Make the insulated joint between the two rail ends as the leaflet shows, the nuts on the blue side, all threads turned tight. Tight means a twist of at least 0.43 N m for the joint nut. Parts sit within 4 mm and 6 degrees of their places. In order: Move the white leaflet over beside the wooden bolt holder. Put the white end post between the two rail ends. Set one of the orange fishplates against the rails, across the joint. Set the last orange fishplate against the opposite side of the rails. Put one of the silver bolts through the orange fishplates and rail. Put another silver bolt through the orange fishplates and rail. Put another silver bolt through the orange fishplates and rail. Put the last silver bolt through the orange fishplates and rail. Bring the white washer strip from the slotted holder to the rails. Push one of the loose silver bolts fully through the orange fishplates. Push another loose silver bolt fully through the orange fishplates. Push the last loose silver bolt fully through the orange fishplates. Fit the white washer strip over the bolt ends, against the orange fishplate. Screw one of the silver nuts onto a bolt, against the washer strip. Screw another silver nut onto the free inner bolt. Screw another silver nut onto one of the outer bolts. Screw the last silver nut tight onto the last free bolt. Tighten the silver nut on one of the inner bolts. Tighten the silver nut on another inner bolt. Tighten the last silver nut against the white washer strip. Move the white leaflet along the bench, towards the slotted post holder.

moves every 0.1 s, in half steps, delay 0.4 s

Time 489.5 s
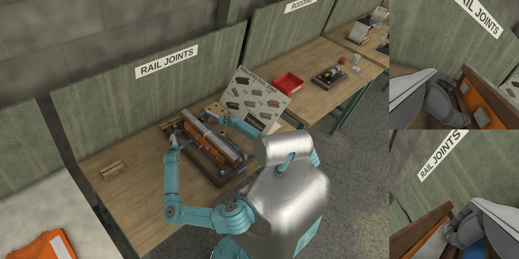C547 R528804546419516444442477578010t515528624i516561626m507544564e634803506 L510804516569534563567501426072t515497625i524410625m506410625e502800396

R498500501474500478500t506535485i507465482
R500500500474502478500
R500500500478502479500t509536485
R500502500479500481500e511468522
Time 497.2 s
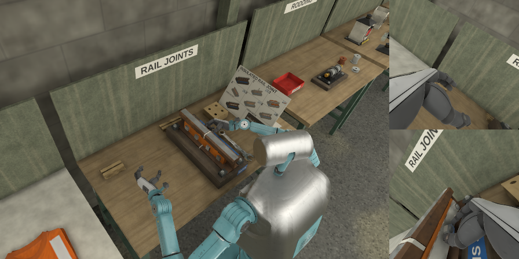C547 R542804530422518440441510580014t515526624i515567625m506544574e662795514 L469787444517526595598500483072t515497625i524410625m506410625e511796329

Rt500501500i500499500
Rt501513497i502488496m500500498
Rt502521494i503481492m500500497
Rt501516496i502485495m500500497
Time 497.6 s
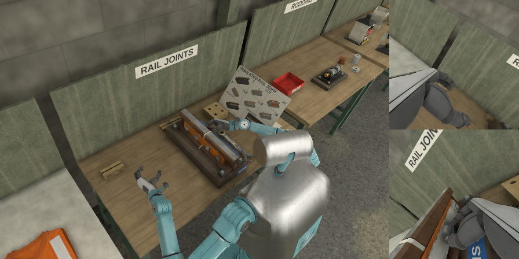C547 R542804530422518440441510580014t515525624i516563626m506544574e661795514 L469787444517526595598500483072t515497625i524410625m506410625e511796329

Rt501516496i502484495m500500497
Rt501517495i503484494m500500497
Ri503483494m500500497
Rt501518495i503482493m500500497
Rt501519495m500500497
Rt501519494i503481492m500500497
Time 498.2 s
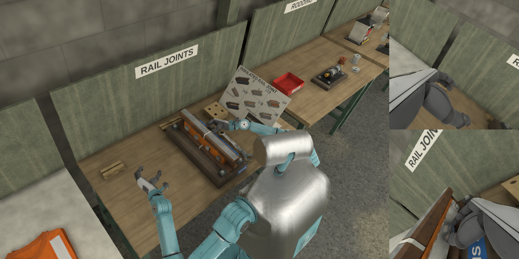C547 R542804530422518440441510580010t515527624i515561625m506544571e661795514 L469787444517526595598500483072t515497625i524410625m506410625e511796329

Rt502520494i504480492m500500497
Rt502521494m500500497
R499500498495500497500t502522493i504479491m500500497
R499498498484500487500t502525491i503475489m500501498
R498498501476500481500t502528489i503472487
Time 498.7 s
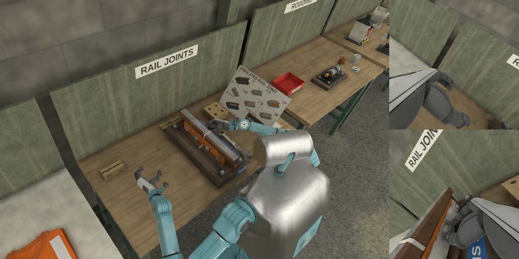C547 R542804530422518440441510580010t515528624i515561625m506544566e661795514 L469787444517526595598500483072t515497625i524410625m506410625e511796329

R498498501475500479500t503529489
R498498501475502479500t505532487i503469484
R500500500476500481500i504469484
R500500500478500479500t509533486
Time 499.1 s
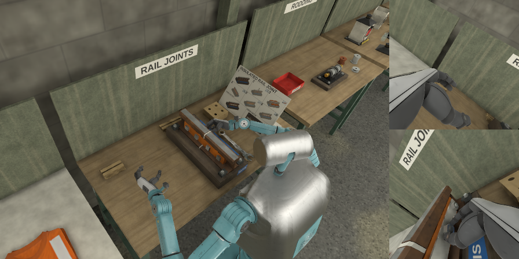C547 R542804530423518439442520579010t514528624i518561625m506545563e661792515 L469787444517526595598500483072t515497625i524410625m506410625e511796329

R500502500479500481500t511533486
R502502499480500482500
R502502499480498482500
R502502499482498484500t514533486
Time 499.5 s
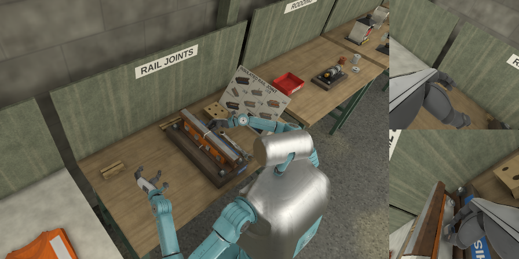C547 R541803530425517436446542573009t510529624i517560625m506545563e660787518 L469787444517526595598500483072t515497625i524410625m506410625e511796329

R502502499483500486500
R502502499485500489500
R502502499488498489500t516534485
R503502497491498492500
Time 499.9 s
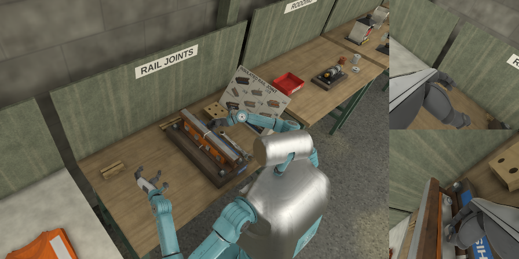C547 R541803530428517433453558566009t508529623i516560625m506545563e657783520 L469787444517526595598500483072t515497625i524410625m506410625e511796329

hold
Rt517534485i505471485
hold
Rt518534485
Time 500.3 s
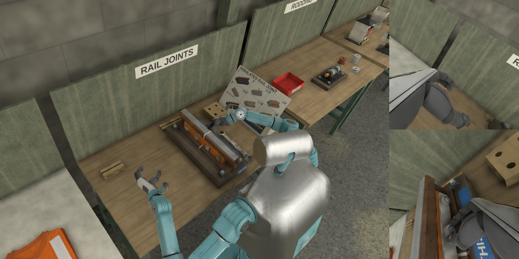C547 R541804530429517432457567561009t508529623i517559624m506545563e655782521 L469787444517526595598500483072t515497625i524410625m506410625e511796329

R502500499493500495500
R502500499483500486500t519534484
R502500499482498484500
R502500499490498490500
Rt520535484
hold
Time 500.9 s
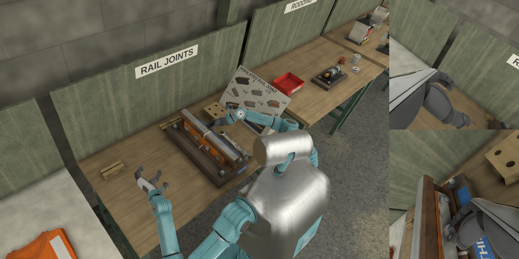C547 R541804530429516432459569559008t508529623i517560625m506545563e654781521 L469787444517526595598500483072t515497625i524410625m506410625e511796329

hold
R500500500500500500500t521535484i504471486
hold
Rt522536483
hold
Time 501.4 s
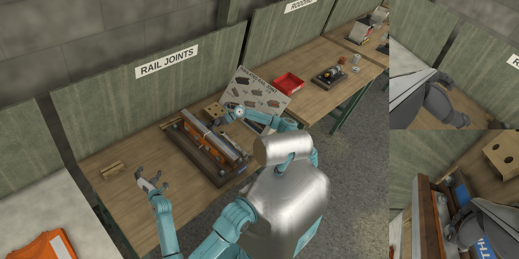C547 R541804530430516430464576554009t509529623i517560625m506545563e652780521 L469787444517526595598500483072t515497625i524410625m506410625e511796329

Rt513522493i502482493
Rt502504499i500497499
Rt500499500i500501500
Rt500499500i499502500
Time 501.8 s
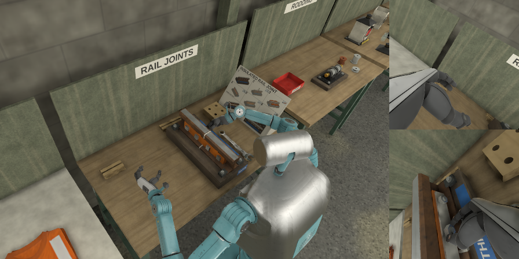C547 R541804530430516430463575554009t510528623i517560625m506545563e652780521 L469787444517526595598500483072t515497625i524410625m506410625e511796329

Rt501498500i500502500
Rt501498500i500502500
Rt503493500i499508500m500499503
Rt505494500i498510500m500499506
Rt505496500i498508500
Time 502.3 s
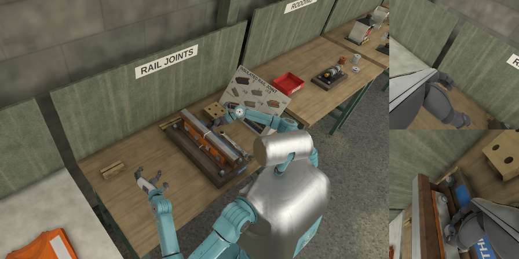C547 R541804530430516430463576554012t508526624i518562625m506545563e652780521 L469787444517526595598500483072t515497625i524410625m506410625e511796329

Rt504500500m500500506
Rt502501501m500500506
hold
hold
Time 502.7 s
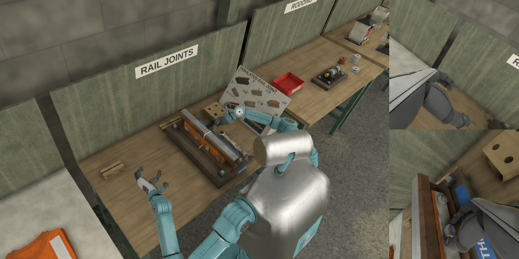C547 R541804530430516430464576554022t512520624i516570625m506544567e652780521 L469787444517526595598500483072t515497625i524410625m506410625e511796329

hold
Rm500500501
R503500500497500500500
hold
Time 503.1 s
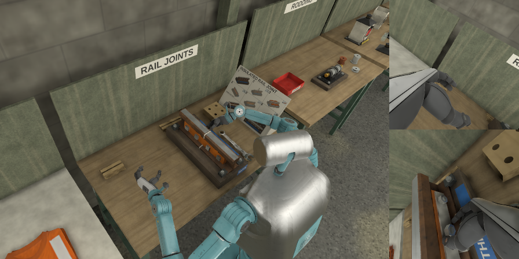C547 R541804530430516430464576554022t515521625i516573625m506544573e652780521 L469787444517526595598500483072t515497625i524410625m506410625e511796329

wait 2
R500500500515498511500
R502500499532498526500
R503500497543500537500
R503500497549500540500
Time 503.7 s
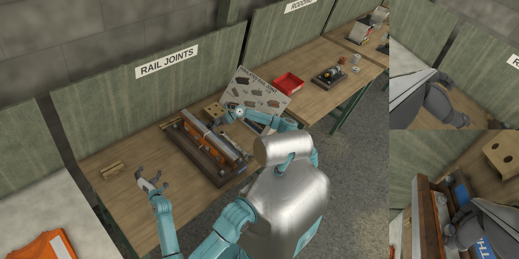C547 R542804530430515430464577553022t515521625i516573625m506544574e652780521 L469787444517526595598500483072t515497625i524410625m506410625e511796329

R502500499551500543500
R500500497552500545500
R502500496552500545500
R500500497551500543500
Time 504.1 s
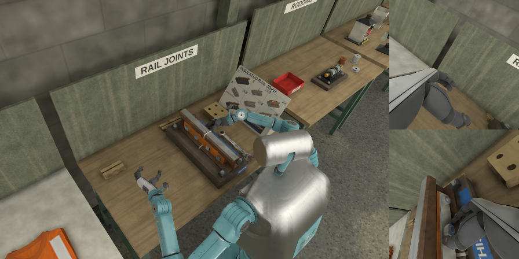C547 R542804530428517433452558566022t515521625i516573625m506544574e657784520 L469787444517526595598500483072t515497625i524410625m506410625e511795329

R500502497548500543500
R500502497546500540500
R500502497541500534500t501500500
R500502500533500527500
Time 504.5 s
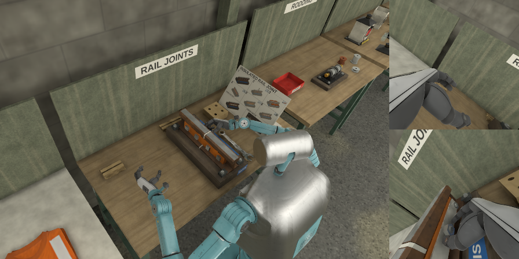C547 R542803530423519440441512580022t515521625i516573625m506544574e661795514 L469787444517526595598500483072t515497625i524410625m506410625e511795329

R500502500518500516500
hold
hold
hold
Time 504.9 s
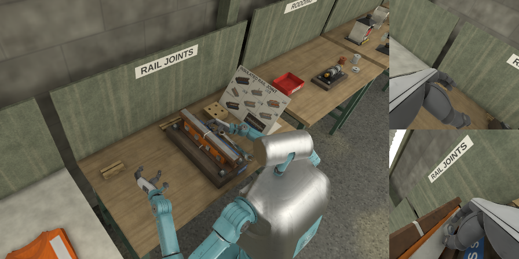C547 R542803530418516445443469577022t515521625i516573625m506544574e655813499 L469787444517526595598500483072t515497625i524410625m506410625e511795329

R499500498501500502500t500506500i500496500
hold
hold
Rt500505500i500496500
Rt499500500
